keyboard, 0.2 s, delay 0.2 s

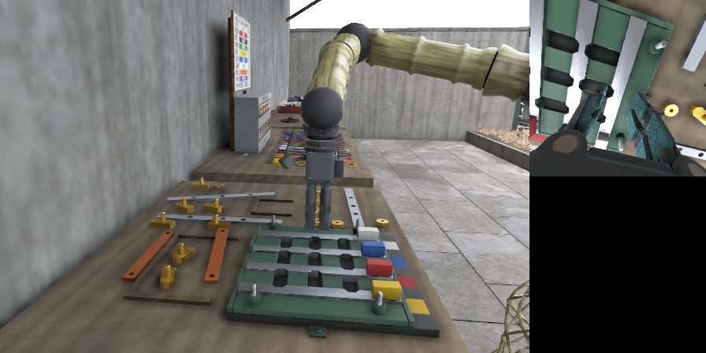R 115 303 790, 0 100 0, 13 0 99, 44. Base. Camera 373, 0 26 97, 100 -1 0

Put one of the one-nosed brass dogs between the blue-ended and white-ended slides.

> a43 r2 w20
